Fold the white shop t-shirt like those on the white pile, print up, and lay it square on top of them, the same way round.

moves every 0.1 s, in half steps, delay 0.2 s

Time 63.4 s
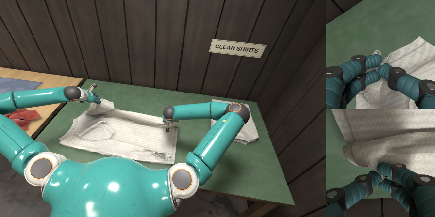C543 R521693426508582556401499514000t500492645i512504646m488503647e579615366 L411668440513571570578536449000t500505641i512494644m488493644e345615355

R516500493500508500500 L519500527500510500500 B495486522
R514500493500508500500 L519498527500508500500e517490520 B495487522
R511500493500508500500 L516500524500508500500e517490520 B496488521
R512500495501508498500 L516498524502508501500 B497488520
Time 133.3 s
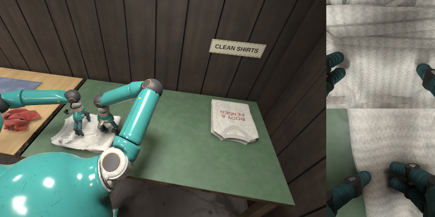C543 R429703409500600500401500511023t500479645i512519647m488520646e495611393 L394701412500600500511500599093t500556646i512445646m488445647e325633385

hold
R500504500
R500506500
R500508500
R500508500
R500508500
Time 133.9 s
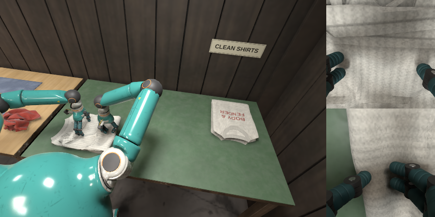C543 R429704409500600500401500511023t500479645i512519647m488520646e494611393 L394701412500600500511500599093t500556646i512445646m488445647e325633385

R500508500
R500508500
R500508500
R500508500
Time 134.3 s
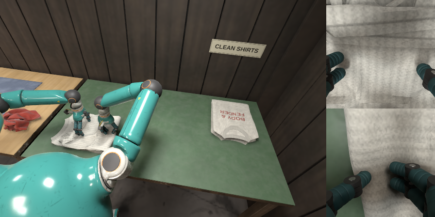C543 R429706409500600500401500511023t500479645i512519647m488520646e494612394 L394701412500600500511500599093t500556646i512445646m488445647e325633385

R500508500
R500508500
R500508500
R500508500
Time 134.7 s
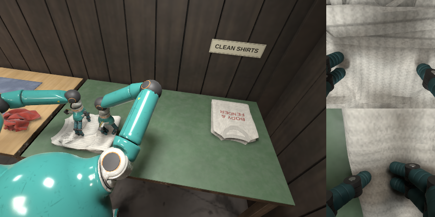C543 R429707409500600500401500511023t500479645i512519647m488520646e494613394 L394701412500600500511500599093t500556646i512445646m488445647e325633385

R500508500
R500508500
R501508498
R503508500i500501500
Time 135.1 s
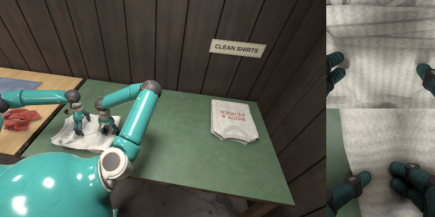C543 R429709409500600501401500511023t500479645i512519646m488519646e493614395 L394701412500600500511500599093t500556646i512445646m488445647e325633385

Rt500499501
Rm500501501
Ri500501501
hold
Ri500502501
hold
hold
Rt500498501
hold
hold
Rm500501501
hold
hold
Rt500497501
Rm500502500
hold
hold
Ri500503501
hold
hold
hold
hold
Rt500497501
Rm500502501
hold
hold
hold
Rt500496501
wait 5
Rt500497501
hold
hold
hold
hold
Rm500501501
hold
hold
Rm500502501
hold
L502506501
Ri500503502 L502512501
L500516500
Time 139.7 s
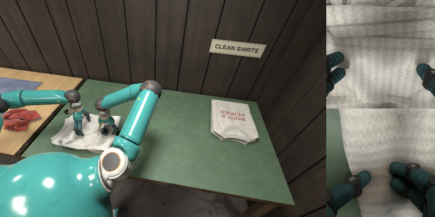C543 R429708409500600501401500511024t500479645i512520646m488520647e494614395 L394701412500600500511500599093t500556646i512445646m488445647e325633385

L499514502
Ri500504501 L499514502502500501500
L499512502
L499510502
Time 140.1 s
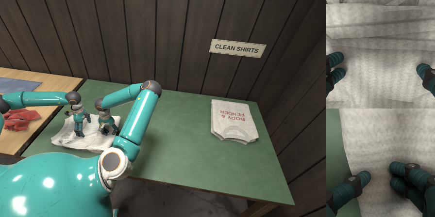C543 R429708409500600501401500511024t500479646i512519647m488520647e494614395 L394704412500600500511500599093t500556646i512445646m488445647e325634386

L496508502
Rt500498501 L493508502
L490506502
L487504502
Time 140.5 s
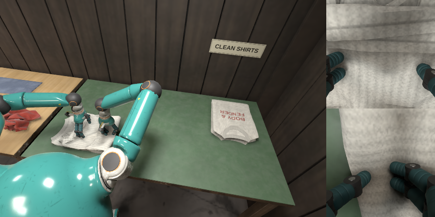C543 R429708409500600501401500511024t500479646i512520647m488520647e494614395 L393706412500600500511500599094t500556646i512445646m488445647e325636386

L485502503
L483502501
L482500503
L483500504
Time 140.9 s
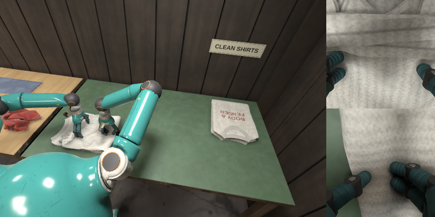C543 R429708409500600501401500511023t500479646i512520647m488520647e494614395 L390707412500600500511500599094t500556646i512445646m488445647e322636385

L485500503
L483502501e487494494
L482502503e485492493
R501506498i500504500 L482500503
